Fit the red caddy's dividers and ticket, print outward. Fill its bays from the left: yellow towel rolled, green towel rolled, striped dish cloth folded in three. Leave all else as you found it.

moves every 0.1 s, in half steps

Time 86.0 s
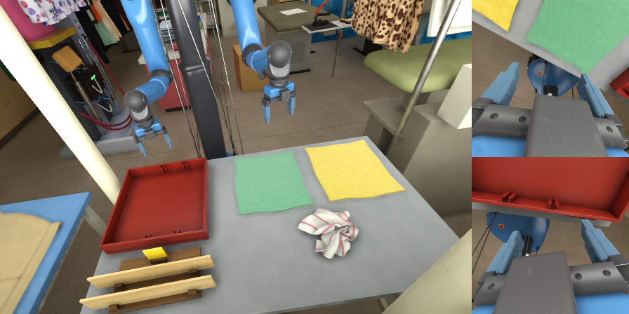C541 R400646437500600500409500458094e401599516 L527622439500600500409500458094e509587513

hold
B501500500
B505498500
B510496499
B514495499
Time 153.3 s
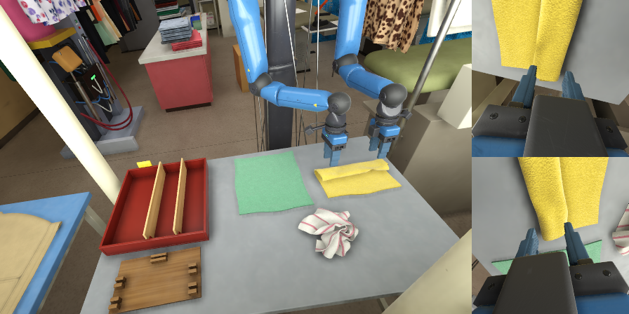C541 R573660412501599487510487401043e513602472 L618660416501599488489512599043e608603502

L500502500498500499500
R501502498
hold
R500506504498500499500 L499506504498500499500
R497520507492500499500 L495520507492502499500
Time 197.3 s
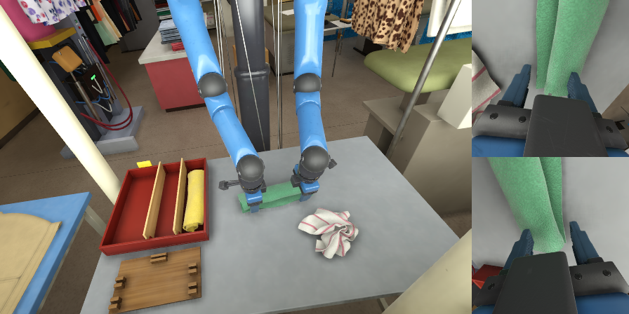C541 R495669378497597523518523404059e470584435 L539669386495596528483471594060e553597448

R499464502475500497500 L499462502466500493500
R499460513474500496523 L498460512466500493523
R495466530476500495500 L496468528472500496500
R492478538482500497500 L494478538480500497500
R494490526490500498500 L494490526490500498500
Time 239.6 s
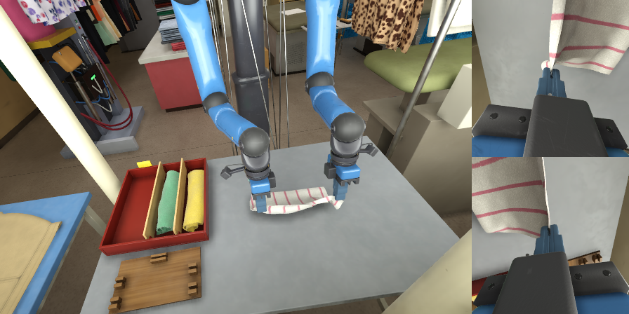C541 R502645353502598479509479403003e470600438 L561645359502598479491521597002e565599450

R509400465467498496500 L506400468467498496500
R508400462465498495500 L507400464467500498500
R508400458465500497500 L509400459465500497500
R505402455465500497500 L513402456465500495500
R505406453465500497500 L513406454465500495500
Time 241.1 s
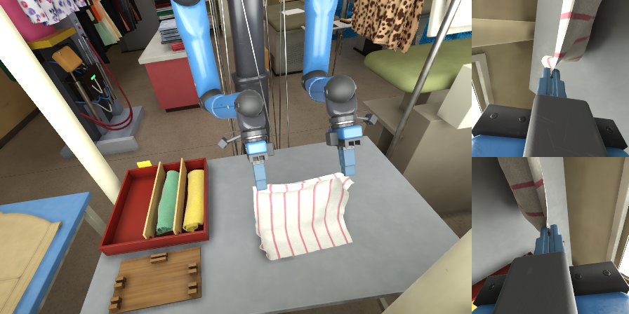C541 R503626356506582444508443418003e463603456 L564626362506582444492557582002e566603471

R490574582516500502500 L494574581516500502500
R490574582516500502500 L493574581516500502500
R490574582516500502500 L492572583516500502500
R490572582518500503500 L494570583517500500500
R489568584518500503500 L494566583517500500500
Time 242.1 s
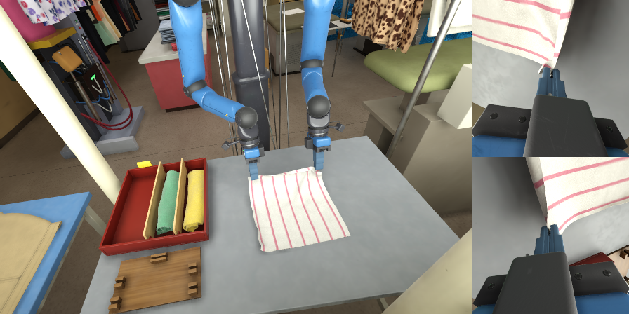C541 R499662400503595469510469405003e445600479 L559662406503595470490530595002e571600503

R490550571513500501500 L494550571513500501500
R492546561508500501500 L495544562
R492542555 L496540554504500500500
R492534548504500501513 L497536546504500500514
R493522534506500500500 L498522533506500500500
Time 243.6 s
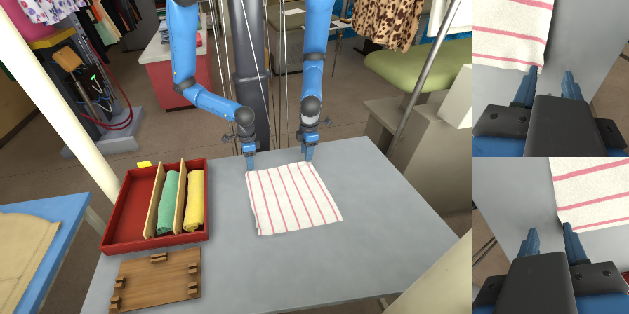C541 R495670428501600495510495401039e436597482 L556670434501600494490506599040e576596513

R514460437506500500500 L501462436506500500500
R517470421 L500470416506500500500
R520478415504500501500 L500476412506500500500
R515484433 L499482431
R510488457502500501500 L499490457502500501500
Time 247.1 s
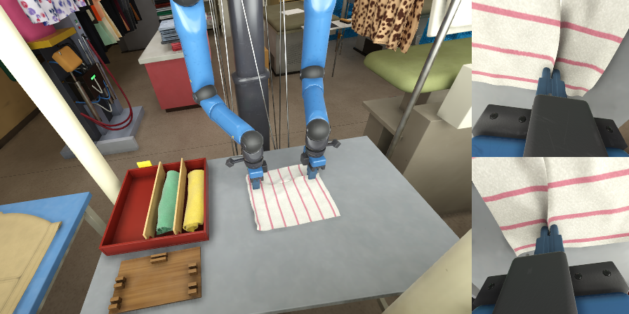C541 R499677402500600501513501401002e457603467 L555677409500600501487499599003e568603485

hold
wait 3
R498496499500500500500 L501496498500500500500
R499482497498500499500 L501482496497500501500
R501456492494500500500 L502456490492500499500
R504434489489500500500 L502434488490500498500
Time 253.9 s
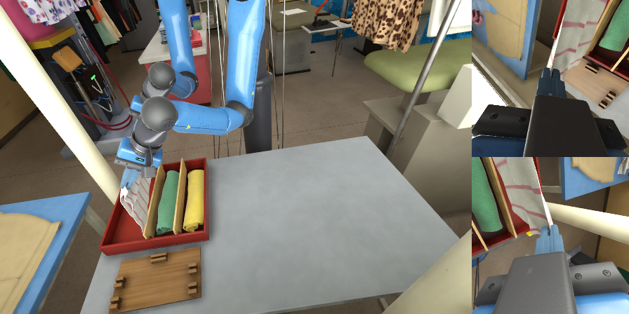C541 R400605409437577489424436486002e436597486 L411605352437577489576564514002e489599416

B506497463
B503498476
hold
hold
hold
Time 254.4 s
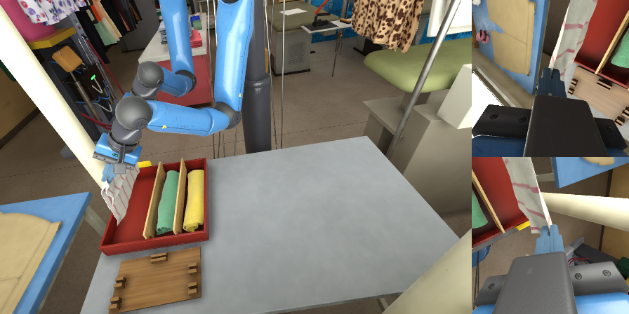C541 R393605415436577494424436492002e434597490 L399605358436577494576564508002e481599416

hold
hold
hold
hold
hold
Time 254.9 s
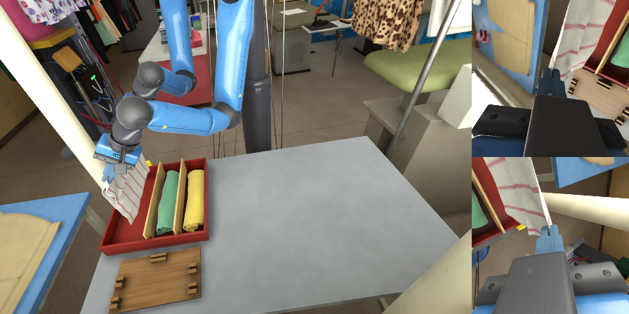C541 R392605415436577494424436492002e434597490 L399605358436577494576564508002e481599416

hold
hold
hold
hold
hold
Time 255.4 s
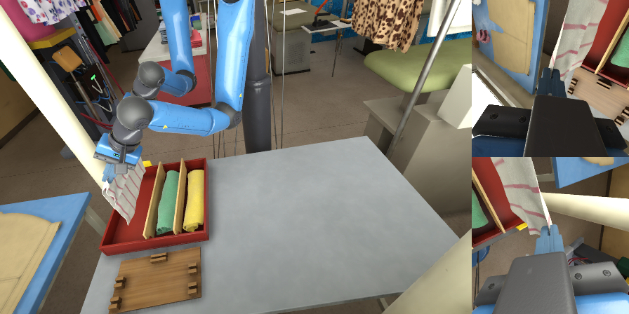C541 R393605415436577494424436492002e434597490 L399605358436577494576564508002e481599416

hold
hold
hold
hold
hold
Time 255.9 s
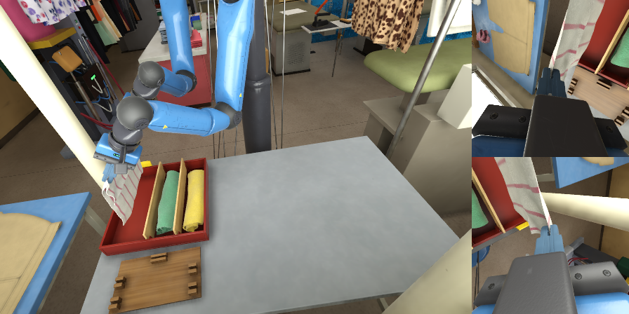C541 R393605415436577494424436492002e434597490 L399605358436577494576564508002e481599416

hold
hold
hold
hold
hold
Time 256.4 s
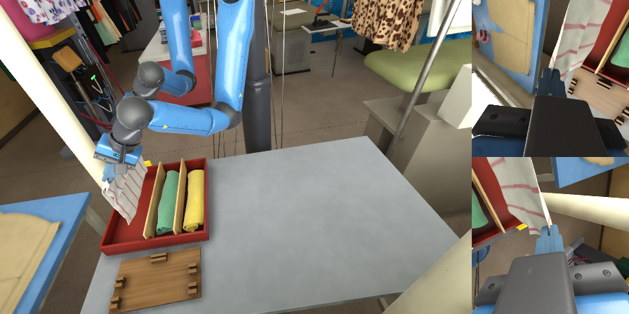C541 R393605415436577494424436492002e434597490 L399605358436577494576564508002e481599416

hold
hold
hold
hold
hold
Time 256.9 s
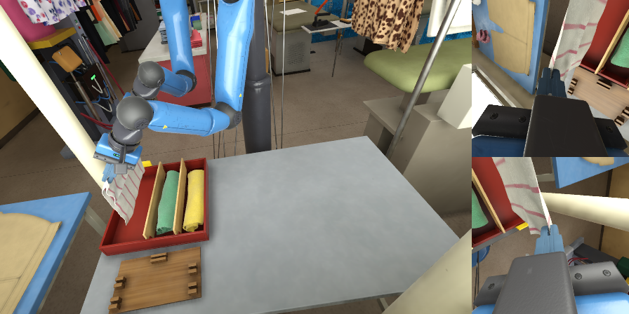C541 R393605415436577494424436492002e434597490 L399605358436577494576564508002e481599416

hold
R500510500501500498500 L500510500501500498500
R499524502500500494500 L499524502500500494500
R499544504500500489500 L497542503500500489500
R497560503499500485500 L494560504501502485500
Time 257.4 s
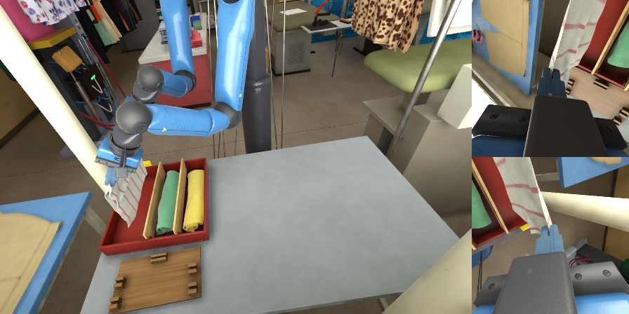C541 R393611415440579494421439492002e433597491 L399611359440580494579561508002e481599416

R494570504501502481500 L490570505503502482500
R490570503501502481500 L488570504501500481500
R482568502500500483500 L480566501500500483500
R472564500500500483500 L470562499501500485500
R463558496501500485500 L463560496501500485500
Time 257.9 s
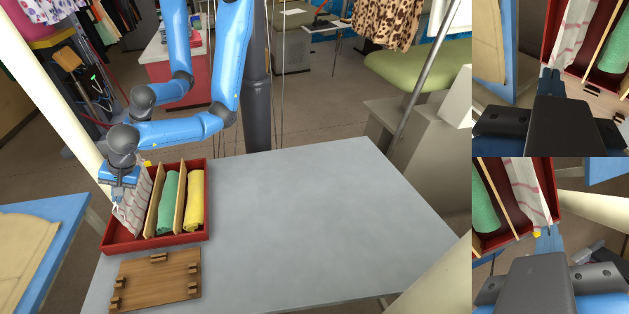C541 R388630416454588496412453492002e430598494 L393630359453588496588547508002e476598415

R456554496501500487500 L457556494501500485500
R455552495501500487500 L455552495501500487500
R453548495501500485500 L454548497501500487500
R452542497501500487500 L452544497501500487500
R452540497501498487500 L450538496501500487500
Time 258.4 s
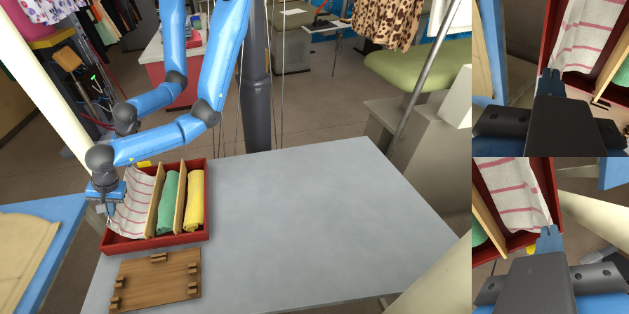C541 R375644415465594497407465492002e423596491 L381644358465594497593535509002e464592409

R452538497501500487500 L453536495501500487500
R454536497500500489500 L456536496500500489500
R471536497499500491500 L473536498501500492500
R494536500 L494536500500500496500
R518536503 L516536502
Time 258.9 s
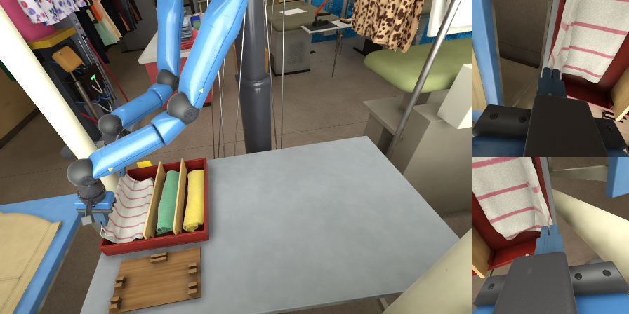C541 R366655414474597497404474491002e417593487 L371655357474597498596526509002e451583403

R535536503 L535534505
R544534504501500503500 L545534505500500504500
R545534505500500504500 L547536505500500504500
R547536505499500504500 L545536505499500504500
R545536505499500504500 L544536504498500506500
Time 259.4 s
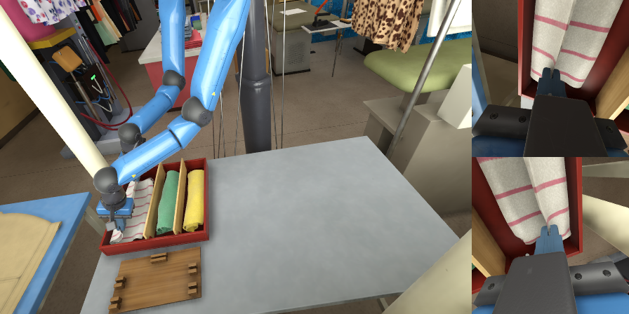C541 R378665415471596497405471492002e423596490 L383665358472596497595529509002e461590407

R539534504500500506500 L541534505500500506500
R535532505500498506500 L535532503500500506500
R527524502499498504500 L525526503500500506500
R516516502499500504500 L516516502
R508508501 L508506501
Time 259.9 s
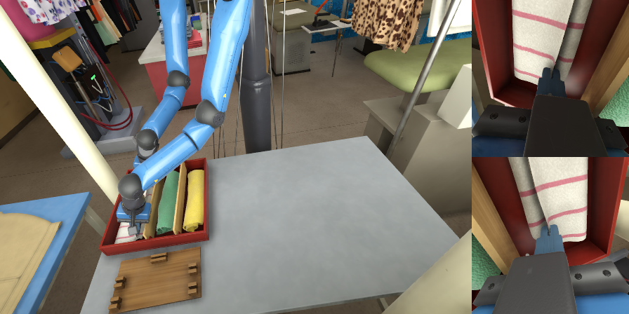C541 R386673415466594496406466491002e427597492 L391673359466594497594534508002e468594411

L502502501
hold
hold
hold
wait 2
R501498503 L499500502
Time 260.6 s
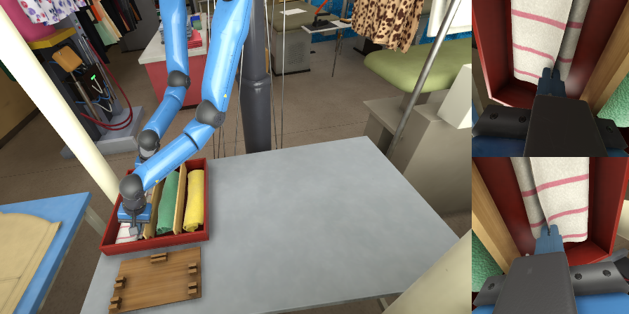C541 R386673415466594496406466491002e427597492 L391673359467594497594534508002e469594411

hold
hold
R500500500
hold
R500500500501500498510 L502498501500500500504
R502500501501500496504 L504500501501500498500
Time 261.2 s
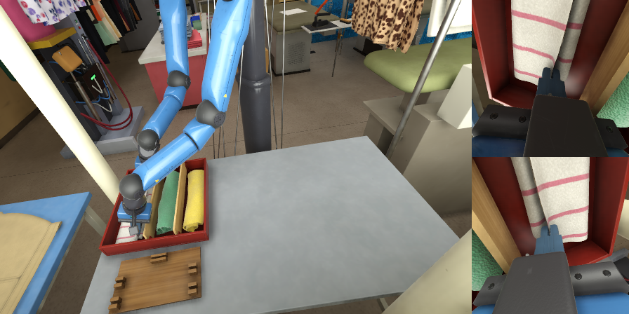C541 R386673416467594497406467491002e427597492 L391673359467594497594533508003e469594411

R504500501501500492510 L506500500501500492509
R508502501501500485500 L508500501501500485500
R509502499503500482519 L511504500503500482509
R512504502503500480500 L510500497501498481500
R514500503502502477511 L511496500502500479505
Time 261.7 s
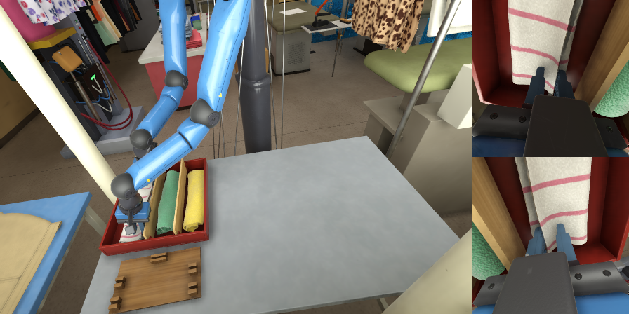C541 R388673416481598499402481491024e425596490 L394673359481598498598519509025e465592409

R513490501501500475500 L512490502503500475500
R511476500503500475500 L512478502503500475500
R506462500502500477500 L506460500502500477500
R500446500501500485500 L500446500502500484500
R492434499500500494500 L494434500
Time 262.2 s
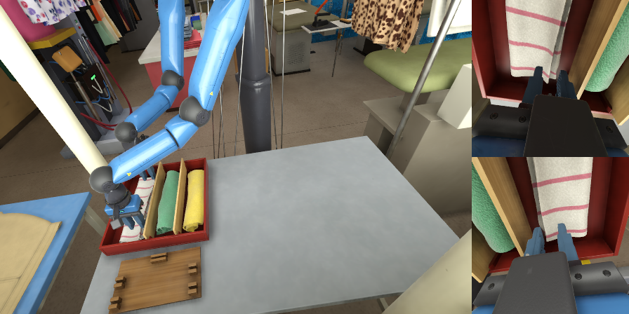C541 R390663416500600500400500491024e421595489 L395663359499600500600501509025e458588406

R485424499501500498520 L485422499500500500519
R479414498 L479414498500500500500
R475412499500500500540 L475412499500500500540
R471414497500500500540 L471414497
R475430497502500501534 L475430497501500498540
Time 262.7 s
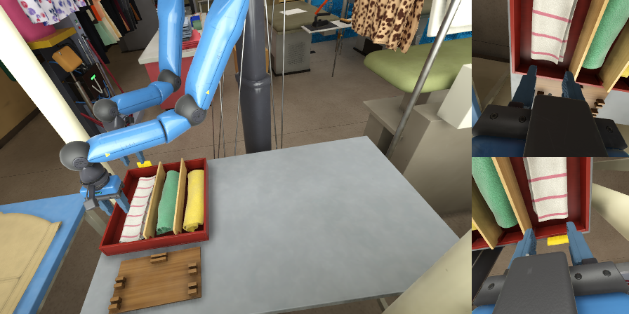C541 R383640415500600499400500491057e418594487 L389640359499600500600501510050e455586406

R484450498 L484450498501500498528
R492474499 L494472500
L498488499
R500498500
hold
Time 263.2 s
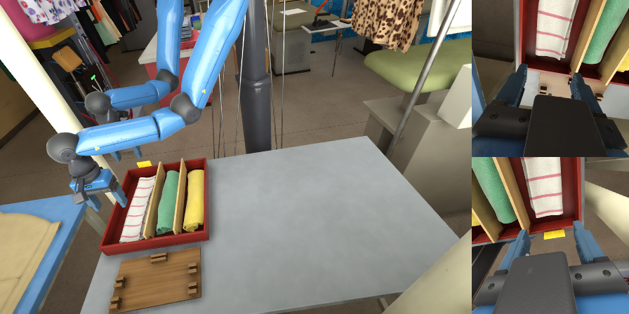C541 R382635415500600500400500491070e416592485 L387635358500600500600500510070e453584404

hold
hold
hold
hold
hold
hold
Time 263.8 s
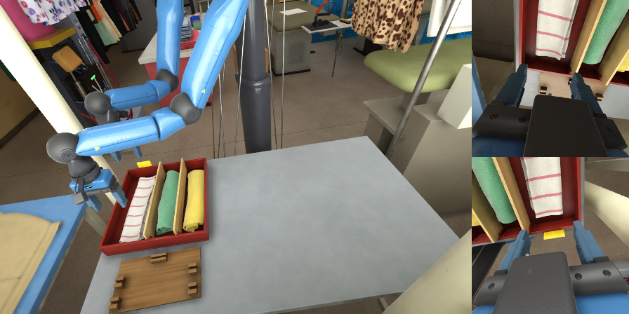C541 R382635415500600500400500491070e416592485 L387635358500600500600500510070e453584404

hold
hold
hold
hold
hold
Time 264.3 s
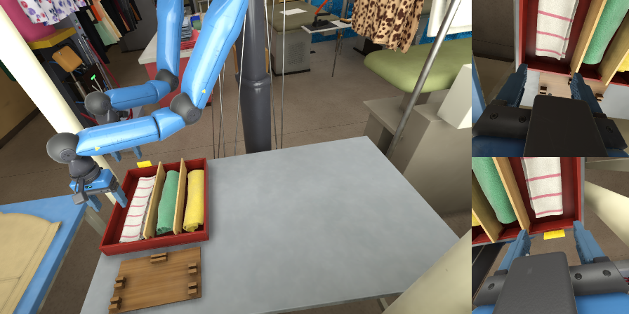C541 R382635415500600500400500491070e416592485 L387635358500600500600500510070e453584404

done
